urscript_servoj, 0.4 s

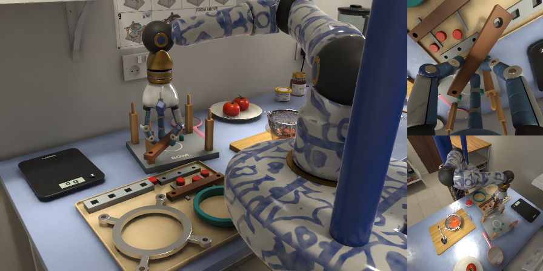R joints 44 81 83 111 -83 80 39, 489 72 124, 0 0 -100, 90 44 0, 27, tips 0 -28 149, 15 9 147, -16 9 148. Torso joints 575. Base. Camera -231 557 526, 69 -60 -42, -65 -76 1
servoj([0.7672, 1.4060, 1.4510, 1.9308, -1.4530, 1.3998, 0.6885])
rq_move(207)
set_thumb([0.000, -0.028, 0.149])
set_index([0.015, 0.009, 0.147])
set_middle([-0.016, 0.009, 0.148])
set_torso([0.575])
set_base([0.000, 0.000, 0.0000])

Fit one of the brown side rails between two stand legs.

servoj([0.8972, 1.3897, 1.5201, 1.7499, -1.4018, 1.4935, -0.0380])
rq_move(246)
set_thumb([0.000, -0.025, 0.149])
set_index([0.008, 0.003, 0.146])
set_middle([-0.007, 0.003, 0.144])
set_torso([0.574])
